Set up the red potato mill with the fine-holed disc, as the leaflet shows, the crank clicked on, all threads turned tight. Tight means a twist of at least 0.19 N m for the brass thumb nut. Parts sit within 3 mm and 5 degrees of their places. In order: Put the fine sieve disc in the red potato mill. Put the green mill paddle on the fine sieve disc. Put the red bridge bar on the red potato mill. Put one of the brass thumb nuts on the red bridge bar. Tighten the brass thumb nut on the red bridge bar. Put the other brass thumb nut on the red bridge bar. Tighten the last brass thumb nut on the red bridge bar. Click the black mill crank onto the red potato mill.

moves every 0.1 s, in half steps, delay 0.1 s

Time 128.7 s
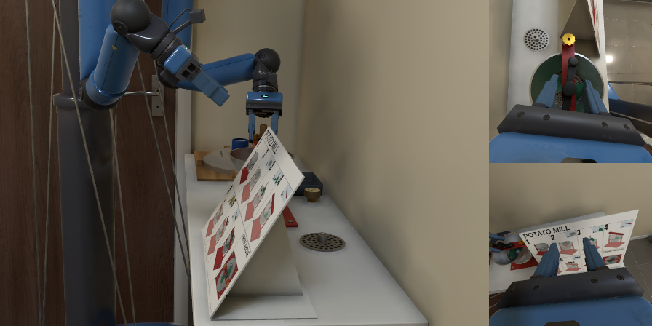C514 R491539544576564508510500401047e416546599 L512579628498582443400501504047e445545701

L502442518500496500500
L503440538500490500500
L505444570500482500500
L508454596500476500500
L508464598500476502500
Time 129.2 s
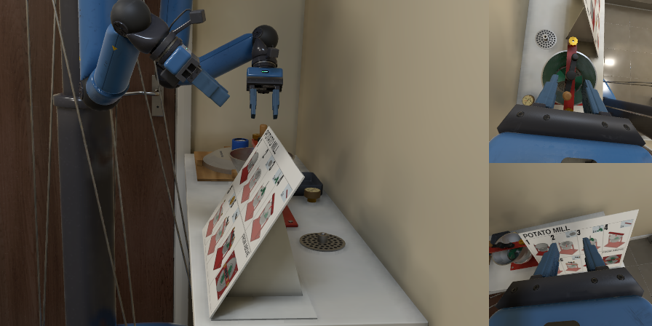C514 R491539544576564508510500401047e416546599 L513563640504582443400501494047e443545700

L506472586500480502500
L505480562500484500500
L503488540502490500500
L504494520502494500500
hold
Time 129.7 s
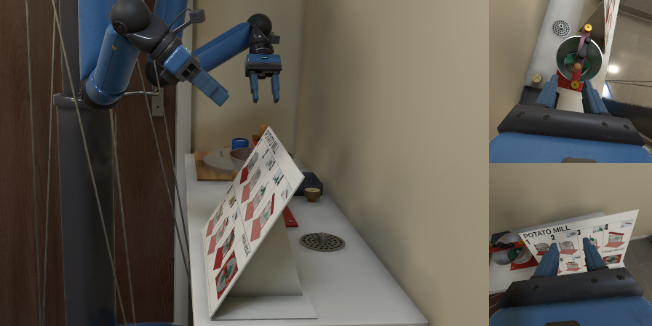C514 R491539544576564508510500401047e416546599 L515557658512582444402501479047e436544697

L500500502
hold
hold
hold
hold
hold
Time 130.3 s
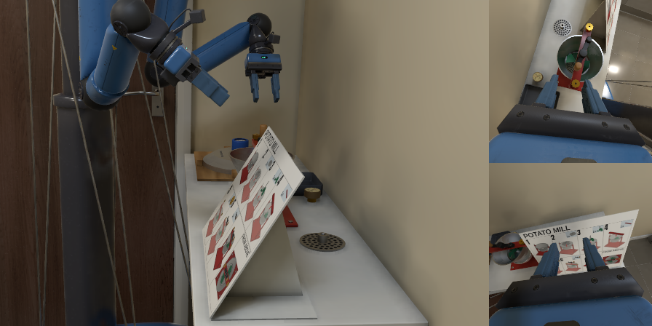C514 R491539544576564508510500401047e416546599 L515557659513582445402500478047e436544697

hold
hold
L500500500
hold
hold
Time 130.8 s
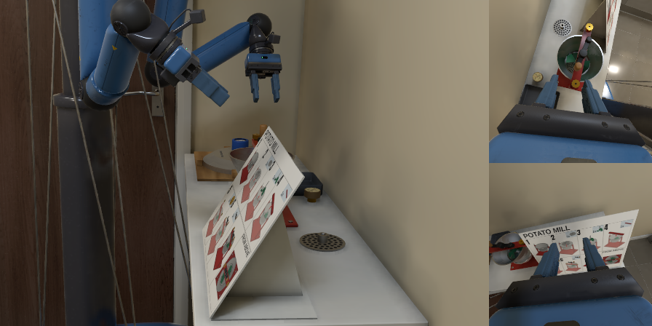C514 R491539544576564508510500401047e416546599 L515557659513582445402500478047e436544697

done
